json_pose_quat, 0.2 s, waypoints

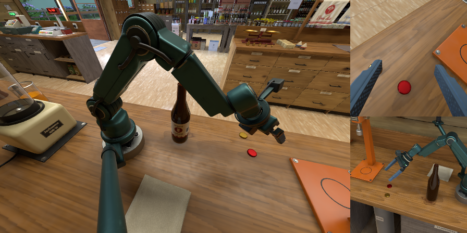R 411 -265 118, 71 -16 -69, -9 -99 14, 80. Camera 41 -329 411, 36 63 -69, 87 -50 0
{"arm": {"position": [0.411, -0.265, 0.118], "rotation": [0.081, 0.919, -0.013, 0.386], "gripper": 0.080}}

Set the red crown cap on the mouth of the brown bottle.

{"arm": {"position": [0.390, -0.281, 0.067], "rotation": [0.010, 0.925, 0.034, 0.377]}}
